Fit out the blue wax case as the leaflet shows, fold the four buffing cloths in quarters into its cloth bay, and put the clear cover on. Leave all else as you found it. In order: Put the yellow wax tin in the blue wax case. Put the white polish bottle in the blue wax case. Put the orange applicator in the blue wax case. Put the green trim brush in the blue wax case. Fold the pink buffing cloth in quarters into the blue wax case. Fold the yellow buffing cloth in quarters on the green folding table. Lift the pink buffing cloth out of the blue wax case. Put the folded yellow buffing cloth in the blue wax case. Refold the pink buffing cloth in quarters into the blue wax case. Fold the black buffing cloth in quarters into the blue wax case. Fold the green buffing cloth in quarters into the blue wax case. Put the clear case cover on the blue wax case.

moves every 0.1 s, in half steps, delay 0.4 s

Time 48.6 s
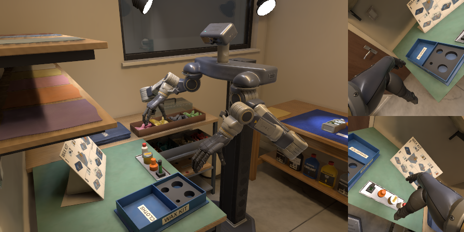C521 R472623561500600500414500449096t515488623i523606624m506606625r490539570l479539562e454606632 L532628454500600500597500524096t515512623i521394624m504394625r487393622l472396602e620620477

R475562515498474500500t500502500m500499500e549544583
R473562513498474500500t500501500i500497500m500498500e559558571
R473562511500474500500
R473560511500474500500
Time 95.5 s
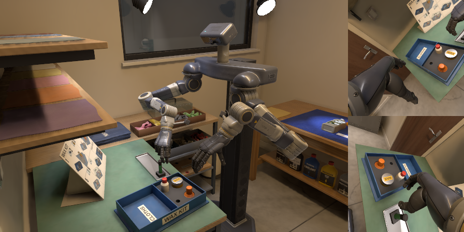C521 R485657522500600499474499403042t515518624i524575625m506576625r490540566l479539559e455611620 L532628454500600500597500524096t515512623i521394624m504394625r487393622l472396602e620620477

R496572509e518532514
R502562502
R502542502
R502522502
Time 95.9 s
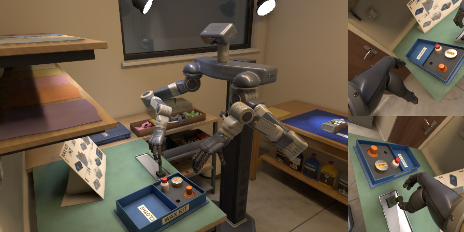C521 R477664533500600500468500405042t515518624i524575625m506576625r490540566l479539559e457615632 L532628454500600500597500524096t515512623i521394624m504394625r487393622l472396602e620620477

hold
hold
hold
Rt500505500i500495500m500495500
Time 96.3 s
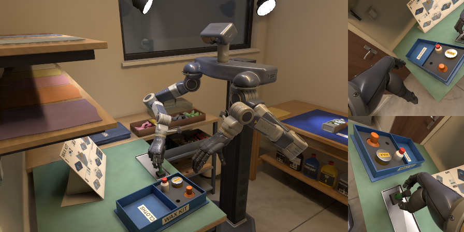C521 R477676533500600500467500406042t515518624i524575625m506576625r490540566l479539559e460620633 L532628454500600500597500524096t515512623i521394624m504394625r487393622l472396602e620620477

hold
Rt500505500i500495500
Rt500505500i500495500m500495500
Rt500504500i500495500
Rt500504500i500495500m500495500
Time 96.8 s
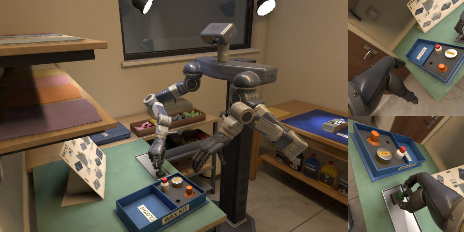C521 R477676533500600500467500406035t515521625i524571625m506572625r490540566l479539559e460620633 L532628454500600500597500524096t515512623i521394624m504394625r487393622l472396602e620620477

Rt500505500i500495500m500495500
Rt500505500i500495500m500495500
Rt500505500i500495500m500495500
Rt500505500i500495500m500495500
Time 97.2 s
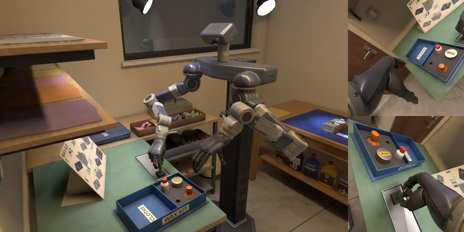C521 R477676533500600500467500406025t515526625i524565625m506567625r490540566l479539559e460620633 L532628454500600500597500524096t515512623i521394624m504394625r487393622l472396602e620620477

Rt500505500i500495500m500495500
Rt500500499i500499500m500495500
Rt500504498i500498499m500499499
Rt501510497i499496498m500498498r500500499l500500499
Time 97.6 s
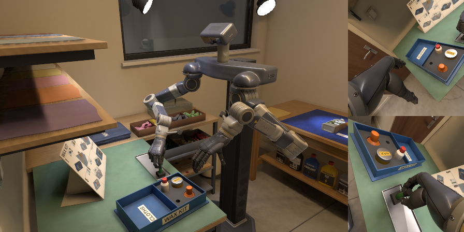C521 R477676533500600500467500406014t515531625i524560626m506561625r490540566l479539559e460620633 L532628454500600500597500524096t515512623i521394624m504394625r487393622l472396602e620620477

Rt501512497i499495498m500498498r500500497l501500497
Rm500497499
Rm499496499r500500497
Rr500500497l501500498
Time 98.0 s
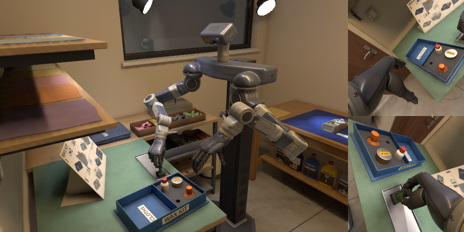C521 R477676533500600500467500406012t515532624i524559625m506559625r490540566l479539559e460620633 L532628454500600500597500524096t515512623i521394624m504394625r487393622l472396602e620620477

Rm500495498l500500498
Rr500500497l500500498
Ri499494498r500501497l500500498
Rl500501498
